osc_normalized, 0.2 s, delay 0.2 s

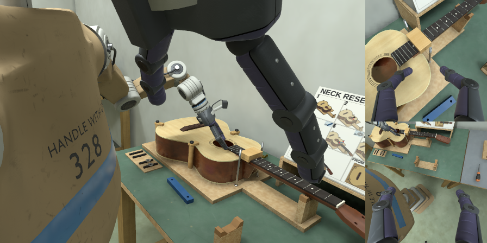R 232 -163 536, 31 46 -83, 69 -71 -13, 126, tips 0 -74 146, 0 74 147. L 429 536 196, 57 -7 -82, -13 -99 -1, 58, tips 0 37 146, 0 -37 146. Base. Camera 181 -365 612, 10 93 -35, 100 -9 4

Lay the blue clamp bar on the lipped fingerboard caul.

[0.000, 0.002, 0.000, 0.000, 0.000, 0.000, -1.00, 0.000, 0.000, 0.000, 0.000, 0.000, 0.000, -0.141, -0.009, -0.052, 0.006, -0.004, -0.214, 0.07, 0.000, 0.000, 0.000, 0.000, 0.000, 0.000, 0.000, 0.000, 0.000]
